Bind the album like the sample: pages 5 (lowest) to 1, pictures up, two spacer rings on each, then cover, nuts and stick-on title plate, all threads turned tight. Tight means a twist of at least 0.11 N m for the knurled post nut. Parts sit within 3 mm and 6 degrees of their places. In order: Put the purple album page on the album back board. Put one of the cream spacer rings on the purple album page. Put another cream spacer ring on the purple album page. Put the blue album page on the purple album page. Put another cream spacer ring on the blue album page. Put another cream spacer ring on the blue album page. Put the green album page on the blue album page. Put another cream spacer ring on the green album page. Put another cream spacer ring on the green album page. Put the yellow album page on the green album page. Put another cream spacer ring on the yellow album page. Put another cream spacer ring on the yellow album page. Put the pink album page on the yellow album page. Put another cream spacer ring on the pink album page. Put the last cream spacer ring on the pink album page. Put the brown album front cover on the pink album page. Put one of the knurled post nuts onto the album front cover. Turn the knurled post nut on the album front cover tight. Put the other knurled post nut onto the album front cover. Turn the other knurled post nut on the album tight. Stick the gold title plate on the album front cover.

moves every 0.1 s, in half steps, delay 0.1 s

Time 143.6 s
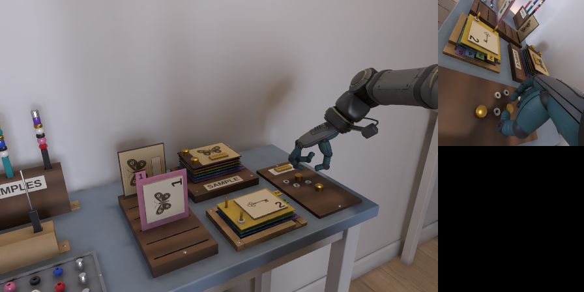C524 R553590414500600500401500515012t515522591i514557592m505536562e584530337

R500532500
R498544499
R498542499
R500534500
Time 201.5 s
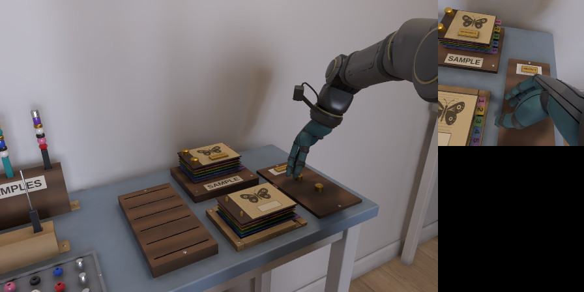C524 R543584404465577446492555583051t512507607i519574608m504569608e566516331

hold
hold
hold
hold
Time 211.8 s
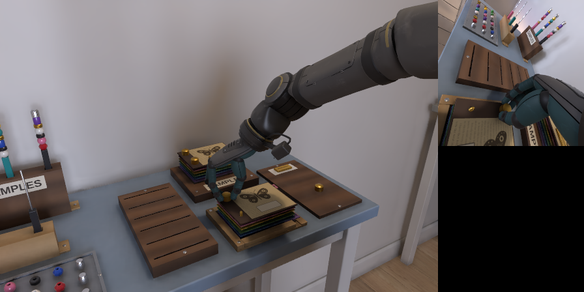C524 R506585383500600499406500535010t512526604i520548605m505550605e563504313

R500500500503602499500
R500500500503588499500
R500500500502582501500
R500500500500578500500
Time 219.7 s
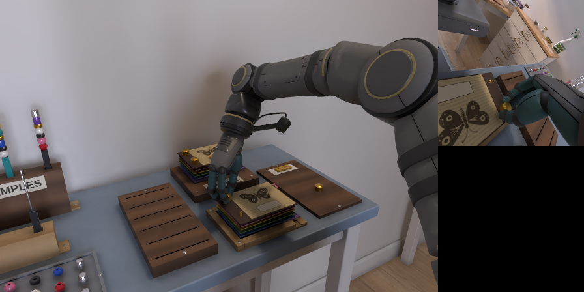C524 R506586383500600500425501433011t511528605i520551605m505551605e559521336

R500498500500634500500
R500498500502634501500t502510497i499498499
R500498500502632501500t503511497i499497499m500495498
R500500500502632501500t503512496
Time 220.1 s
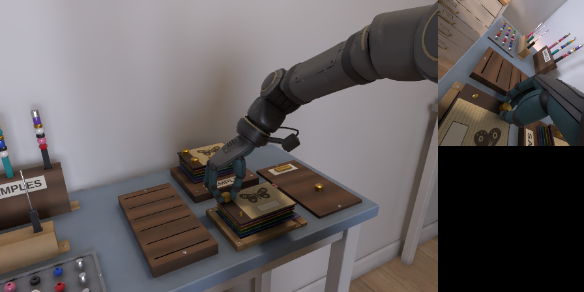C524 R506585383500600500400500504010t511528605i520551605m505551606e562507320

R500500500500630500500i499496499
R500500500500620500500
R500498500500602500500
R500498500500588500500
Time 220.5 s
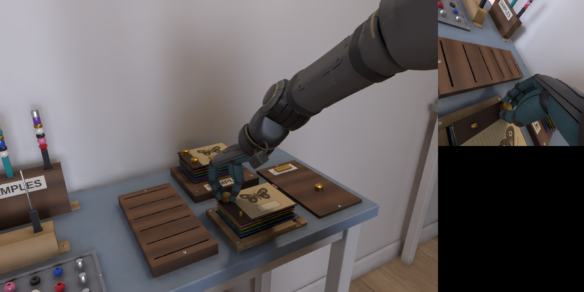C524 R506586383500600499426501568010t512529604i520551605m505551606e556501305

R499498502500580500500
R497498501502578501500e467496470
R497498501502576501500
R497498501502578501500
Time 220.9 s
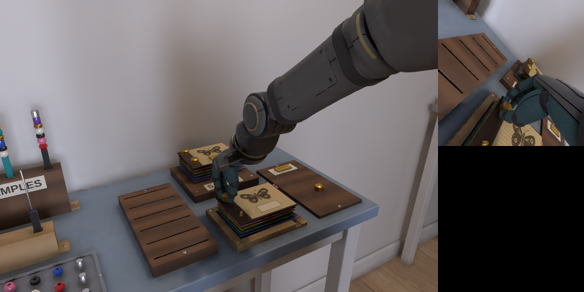C524 R506586383500600499462501592010t512529604i520552605m505551606e551500300

R499498502500592500500e461504498
R499498504501608498500
R499498504501622498500
R499496504502630497500
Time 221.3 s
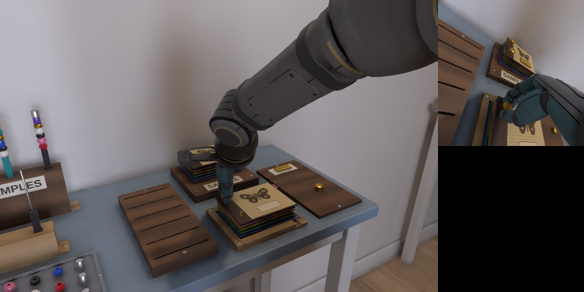C524 R506586383499600499517501599010t512529604i520552605m505551606e544501301

R501498503501634498500
R502498501501636498500
R502500501500636500500
R500502500498636499500
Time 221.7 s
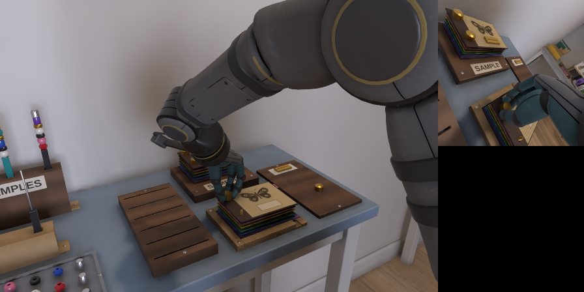C524 R506585384499600501580500560010t512529604i520551605m505551606e531508308

R501502498498634499500
R501502498497634501500t502509498
R499502497497616501500t501504499i500498499m500498499
R501502498497596501500t500499500i500501500m500501500
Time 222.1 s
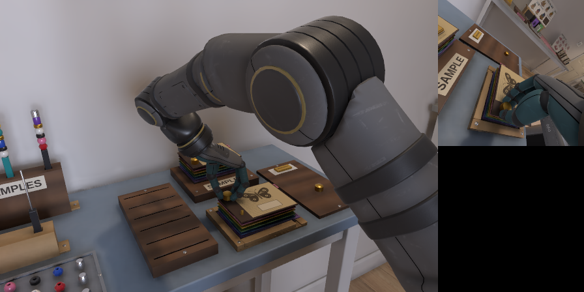C524 R506585384500600501598500482011t512528605i520552605m505551606e521520319

R499502497497560501500
R501500498497532501500t500499500i500502500m500502500
Rt500499500i500503500m500502500
Rt500496500i500505500m500505500
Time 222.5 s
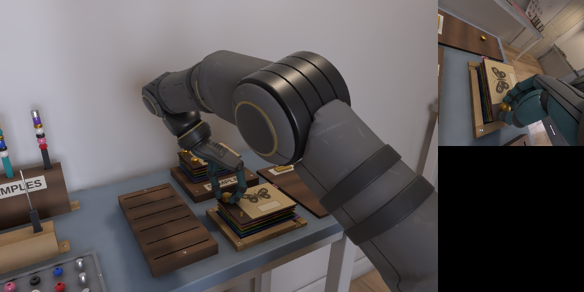C524 R506585383500600500593500463015t512526605i520554605m505553606e520525324

Rt501494499i500505500m500505499
Ri500503500
Rt501497500m500502500
hold
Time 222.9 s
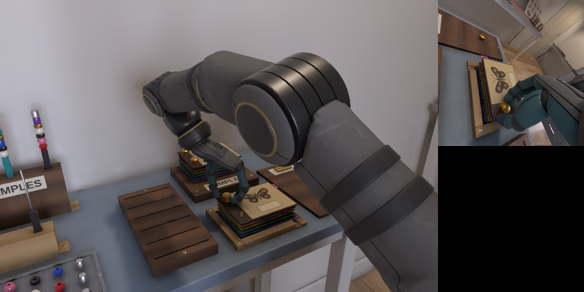C524 R506585383500600500593500463026t512520604i520558605m505558605e520525324

R502500501
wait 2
R502502501500484500500
R502502501500464500500
R502500501500430500500
R500500500500400500500
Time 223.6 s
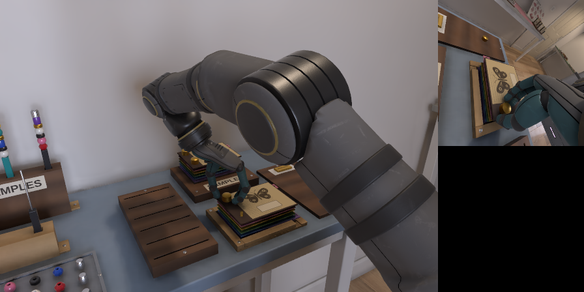C524 R506586383500600500596500473026t512520604i520558605m505558605e520522322

R500498500500378500500
R500498500500368500500
R500498500500366500500
R500498500500368500500
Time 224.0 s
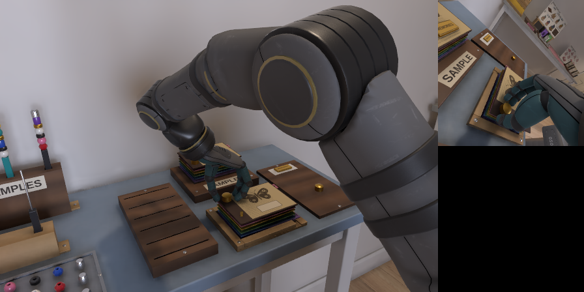C524 R506586384500600500592500540026t512520604i520558605m505558605e528510310

R500500500500368500500
R500500500500368500500
R500500500499366502500
R501500498499370502500
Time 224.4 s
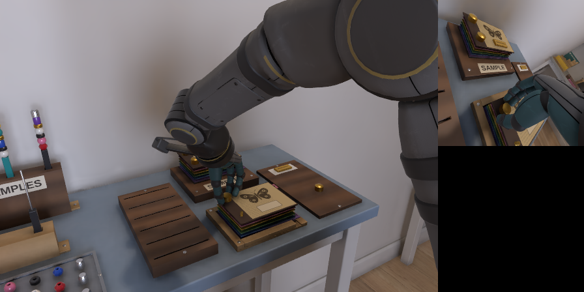C524 R506586383501600500539500592026t512520604i520558605m505558605e541502302

R500500500499386502500
R500500500502404501500
R501498503502420501500e534498506
R502498504502424501500
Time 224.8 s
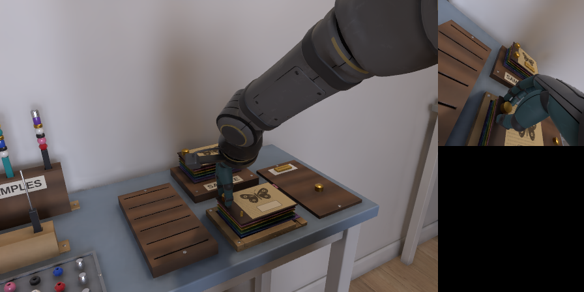C524 R506586383500600499476501597026t512520604i520558605m505558605e549500299

R502498504500426500500
R501498503500424500500
R499500502499420502500
R498500503501406503500e532514553
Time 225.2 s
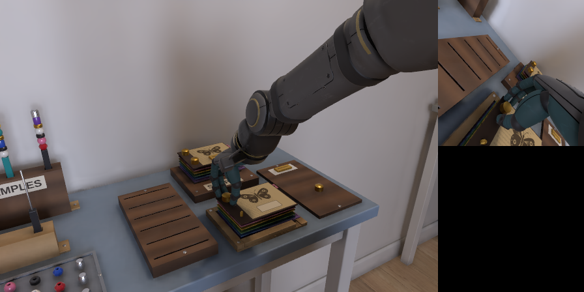C524 R506586383501600500439501579026t512520604i520558605m505558605e553500303

R498498503501388503500
R498498503501374503500
R501498503501368503500
R502500501499366502500
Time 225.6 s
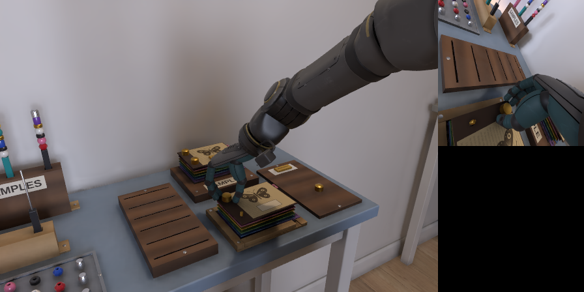C524 R506586383501600500404500528025t512520604i520558605m505558605e558505316

R503500502500366500500
R502500501500366500500
R502500501500368500500t500503500i500499500m500498500
R501500498498368499500t500506500i500496500m500495500
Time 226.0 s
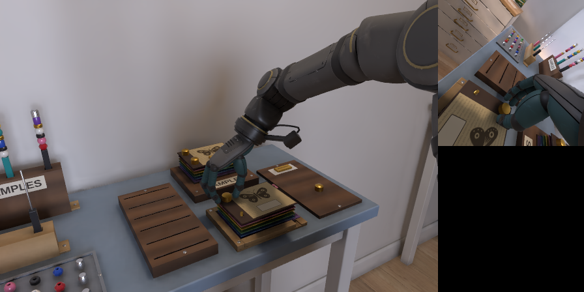C524 R506586384500600501412500453025t512520604i520558605m505558605e558517333

R503500499498370499500
R501500498498386499500t500505500i500496500m500495500
R500500500500410500500t500504500i500496500m500495500
R500500500501444498500t500504500i500496500m500495500
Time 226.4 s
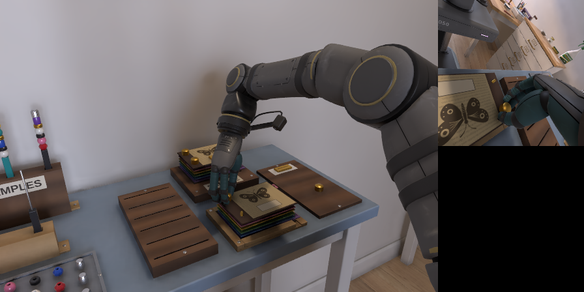C524 R506586384500600500464500407015t513526605i520554605m505553605e549529342

Rt500499500i500495500m500495500
Ri500495500m501500499
Rt500505499i500499500m500498499
Rt500511497i499499499m500497498
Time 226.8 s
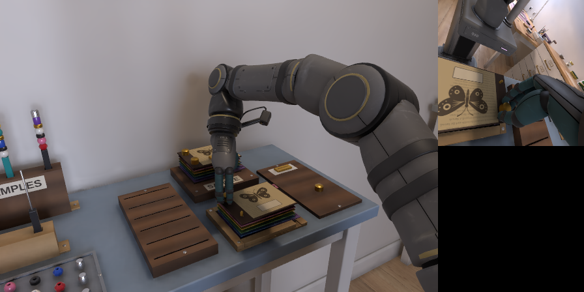C524 R506586383500600500481500402012t513525605i520550606m505550606e547531343

R500498500t501515496i499497498m500494498
Rt500513496
Ri499495498
hold
R499496497
Rt500508497i499497499m500496498
hold
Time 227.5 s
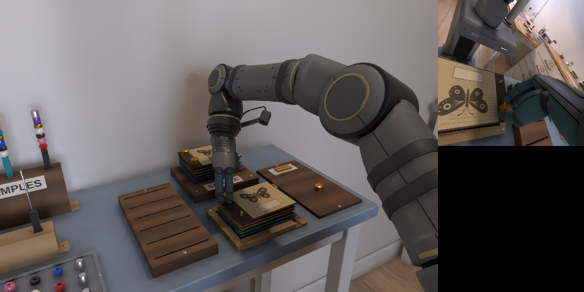C524 R506586383500600500481500402010t513528605i520550605m506550606e547531343

hold
Rt500509498
hold
R500500500500506500500
R500500500500522500500
R500500500500548500500
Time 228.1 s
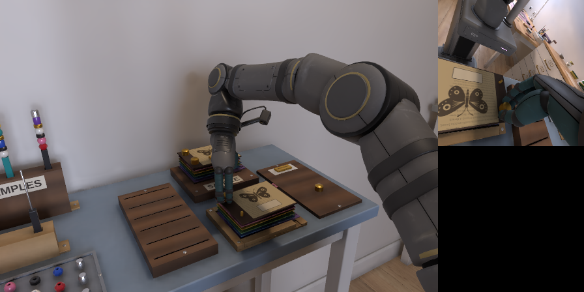C524 R506586383500600500479500402010t513527605i520551605m506550605e548530342

R500498500500582500500
R500498500499610502500
R500498500499626502500
R500498500499632502500
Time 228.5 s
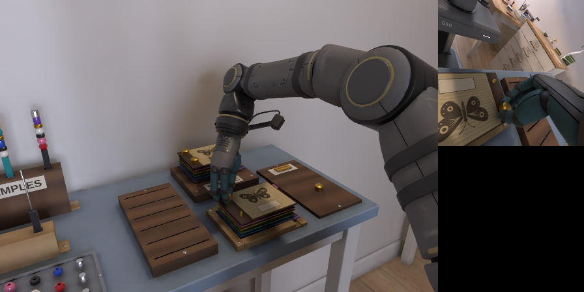C524 R506586383500600500438500422011t513527605i520551605m506550605e556521337

R500496500500634500500
R500498500500634500500t501511497m499495498
R500498500500634500500t502512496
R500498500500632500500t502513496m499494498
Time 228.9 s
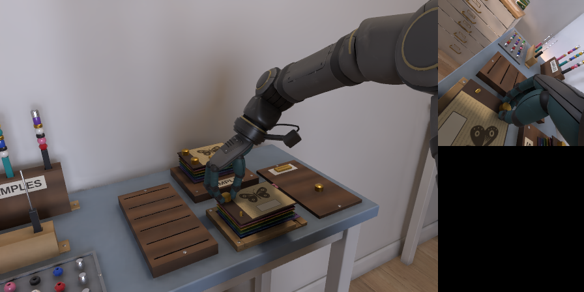C524 R506586383500600500401500487010t512527605i520550605m505550605e560508321

R500498500500632500500i499496499
R500498500503624499500
R500498500503608499500
R500498500503592499500
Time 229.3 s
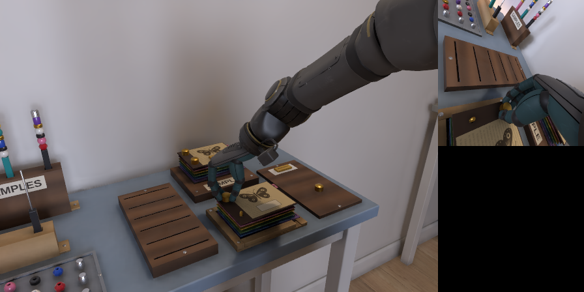C524 R506586383501600499418501557010t513528605i520551605m505550606e555501306

R500498500500580500500
R497498501500576500500e469494467
R497498501500574500500
R497498501500574500500
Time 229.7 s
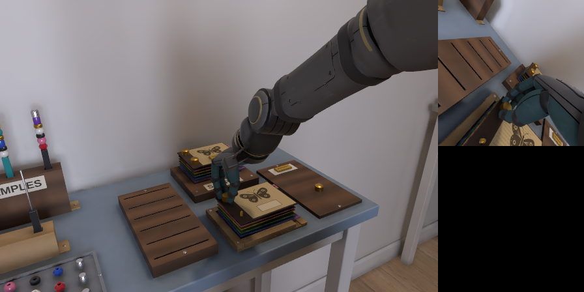C524 R506586383500600499452501588010t513528605i520551605m505550606e551500300

R499498502500582500500e463502487
R499498502501598498500
R499498502502616497500
R501496503504630498500
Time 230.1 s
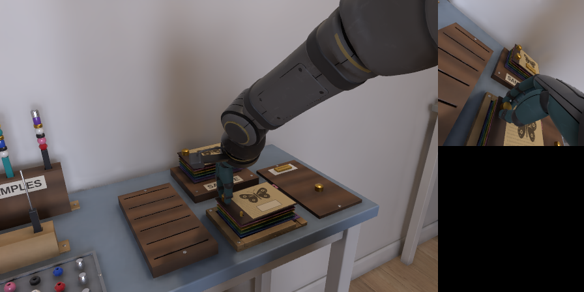C524 R506586383499600498499502600009t513529604i520551605m505550606e544501299

R501496503504634498500
R501496503501636498500
R499498502499634497500
R500500500499634497500
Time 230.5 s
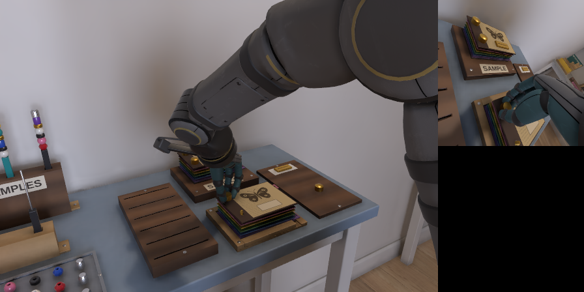C524 R506585383499600500568500573009t513529604i520551605m505550606e530507305

R500502500499632497500
R500500500500632500500t501510497m500493497
R500500500500624500500t501506498i500497499m500496498
R501500498500606500500t500501500i500499500m500499500
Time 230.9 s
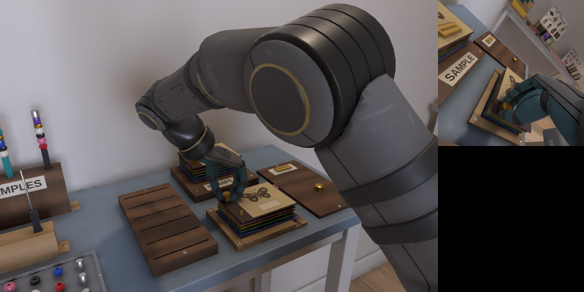C524 R506585383500600500600500506010t513529605i520551605m505550606e519520316

R501500498500578500500t500499500i500501500m500501500
R501498498500544500500t500499500i500502500m500502500
Rt500499500i500503500m500502500
Rt500498500i500503500m500503500
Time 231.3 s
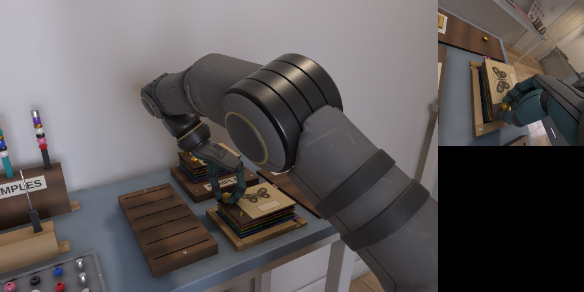C524 R506586383500600501593500464014t513526605i520553605m505552606e517526322

R502500501t500494500i500506500m500507500
Rt500494499i500504500m500506499
Rt500496500
Rt500499500m501501500
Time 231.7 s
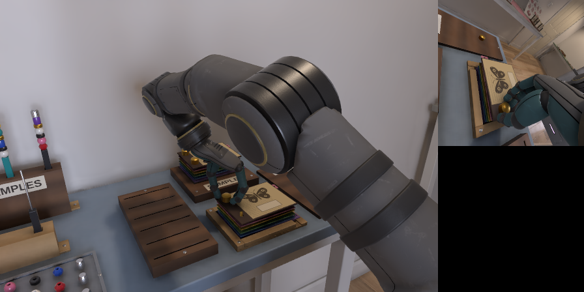C524 R506586383500600501593500463025t512521605i520558605m505558606e517526322

R502500501499488502500m501500500
R502500501499470502500
R500500500500438500500
R500498500500406500500
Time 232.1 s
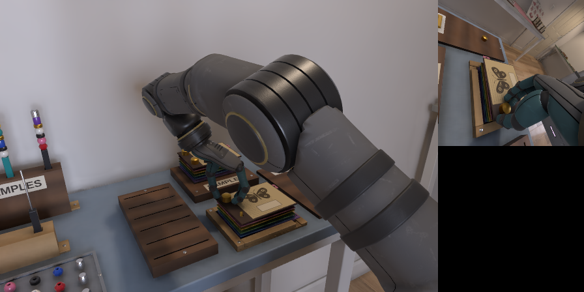C524 R506586383500600500596500472025t512520605i520558605m506558605e518523320

R500498500500380500500
R500498500500370500500
R500498500500366500500
R500500500501368498500
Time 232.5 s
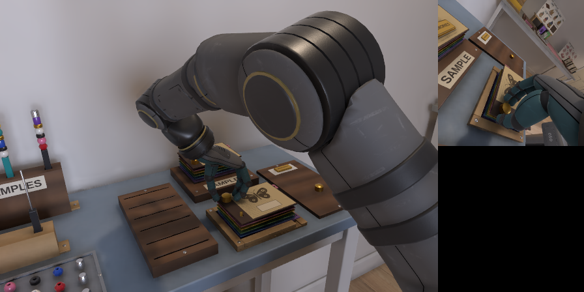C524 R506586383500600500593500536025t512521605i520558605m506558605e525511308

R500500500500366500500
R501500498500368500500
R501500498500368500500
R501500498499368502500
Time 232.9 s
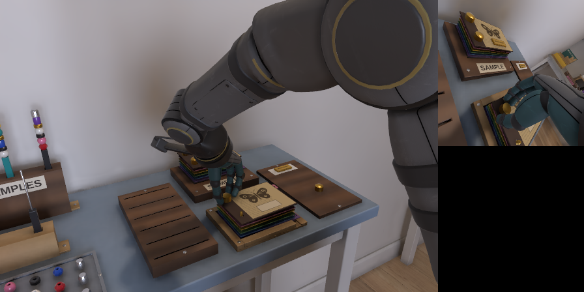C524 R506586383500600500543500590025t512521605i520558605m506558605e539502301

R500500500499382502500
R501498503500402500500
R501498503502420501500
R501498503502426501500e533498512
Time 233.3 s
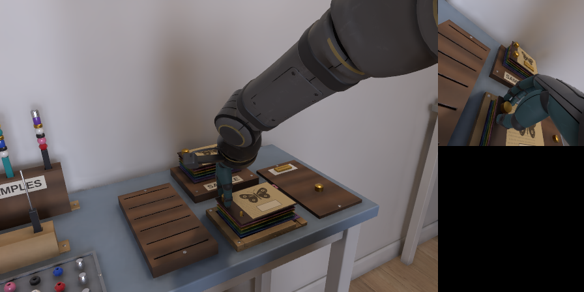C524 R506586383500600499479501598025t512521605i520558605m506558605e548500299

R501500503502428501500
R502498504500426500500
R501498503500424500500e530506535
R499498502499414502500
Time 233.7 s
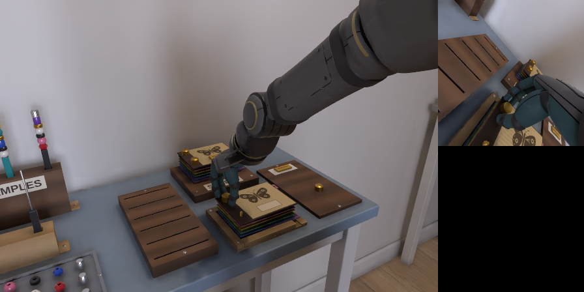C524 R506586383501600500442501581025t512521605i520558605m506558605e552500302

R499498502501396503500
R501498503501378503500
R499498504501368503500
R501500503499366502500
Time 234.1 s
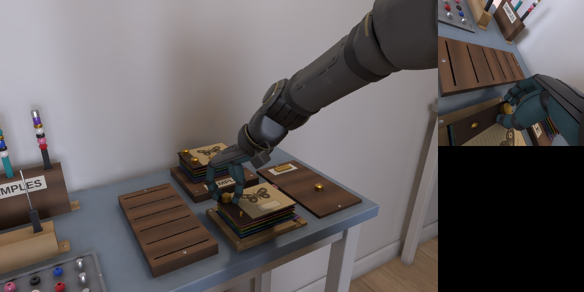C524 R506586383501600500406501535025t512521605i520558605m506558605e557504314

R502500501500366500500
R503502499500368500500
R503500499500368500500
R502502501498368499500t500506500i500494500m500495500
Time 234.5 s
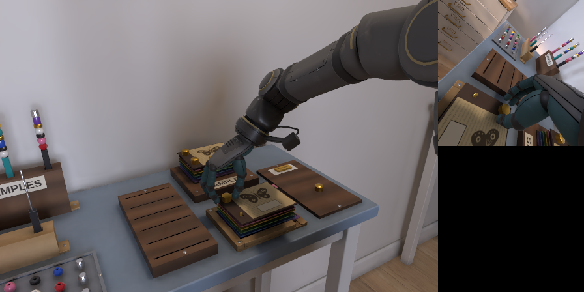C524 R506585383500600501408500460025t512521605i520558605m506558605e558515330

R502500501498368499500
R502500501498378499500t500506500i500494500m500495500
R502498501500400500500t500501500i500494500m500495500
R500498500500430500500i500494500m500495500
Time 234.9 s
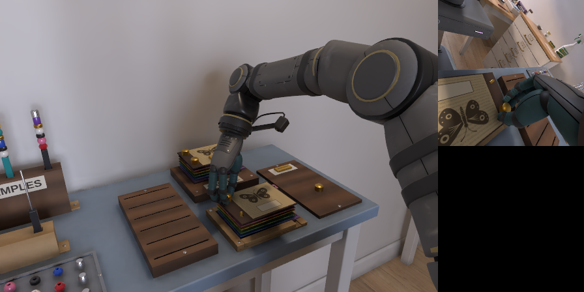C524 R506586383500600500459500409015t513526605i520552606m506553605e550528341

R500498500501462498500i500498500m500494500
Rt500505499i499498499m500499499
Rt501510497i499497498m500499498
Rt500511497
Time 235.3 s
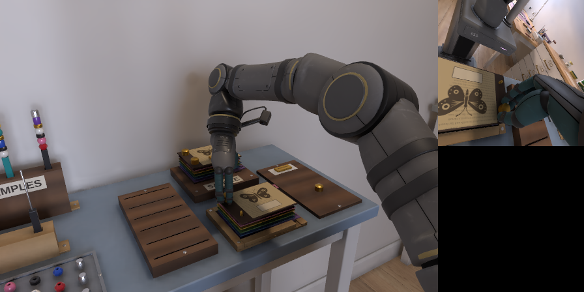C524 R506586383500600500481500402012t513525605i520550606m506550605e547531342

Ri499496499m500498499
Rt500508498i499495499m500497499
R500498500500502500500
R500500500500516500500
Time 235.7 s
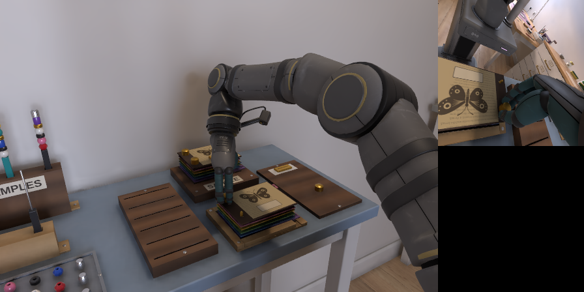C524 R506586383500600500481500402011t513527604i520550606m506551605e546531342

R500500500500536500500
R501498498500570500500
R500498500500600500500
R500498500499622502500
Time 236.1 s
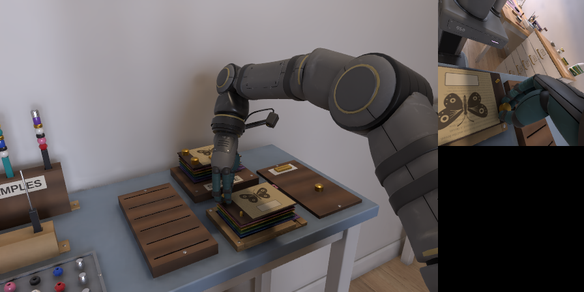C524 R506586383501600500451501413011t512527604i520549606m506551605e552525340

R500498500501630503500
R500498500501632503500
R500498500500632500500
R500498500500634500500t502510497m499496498
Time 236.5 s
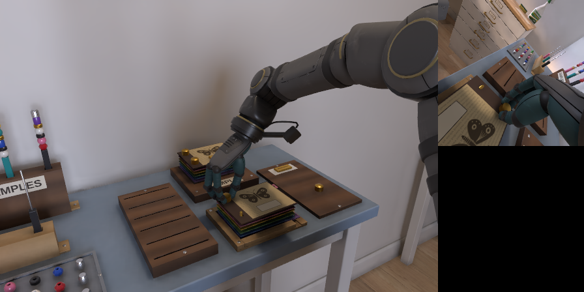C524 R506586383500600500405500469011t512527605i520549606m506551605e559512327

R500498500500634500500t502511497i499495498
R500500500500632500500t503512496
R502500501500630500500
R500500500501614498500
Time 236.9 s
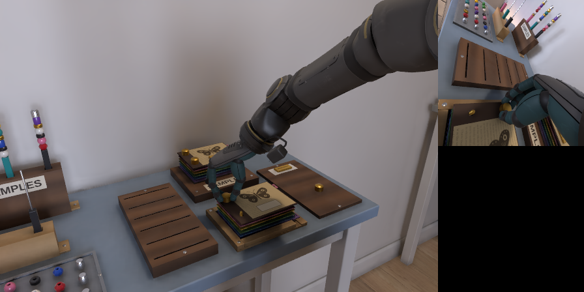C524 R506586383500600499415501552009t512528604i521549605m505551605e557503311

R500498500503598499500t503510497m500495498
R500498500503584499500
R500498500502578501500e471494464
R497498501500574500500
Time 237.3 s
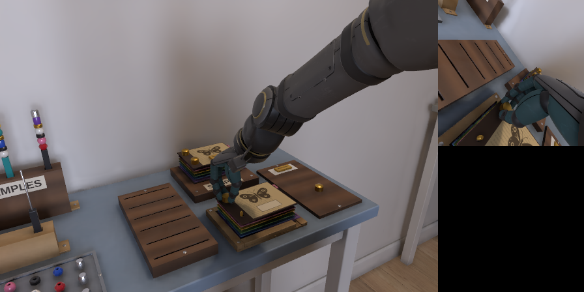C524 R506586383501600500445500584010t512528604i521550606m505551605e552500302

R497498501500572500500
R499498502500574500500e466502487
R499498502500592500500
R499498502501610498500
